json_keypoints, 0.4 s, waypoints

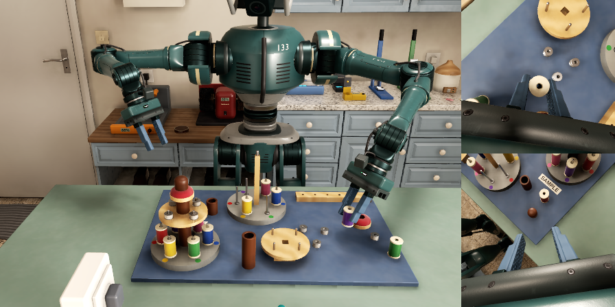R 382 -313 189, 27 39 -88, 82 -57 0, 45. L 588 198 89, 25 -43 -87, -87 -50 0, 28. Base. Camera 1435 -65 643, -91 -3 -42, -3 100 -1
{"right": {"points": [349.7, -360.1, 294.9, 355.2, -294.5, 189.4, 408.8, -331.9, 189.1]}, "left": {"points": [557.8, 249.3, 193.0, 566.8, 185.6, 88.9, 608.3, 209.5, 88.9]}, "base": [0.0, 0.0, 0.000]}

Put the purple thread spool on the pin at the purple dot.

{"right": {"points": [349.8, -360.2, 295.3, 355.3, -294.6, 189.8, 408.9, -332.1, 189.6]}, "left": {"points": [440.7, 146.8, 246.8, 461.9, 90.0, 142.7, 479.2, 100.0, 142.7]}, "base": [-0.1, -0.1, 0.000]}
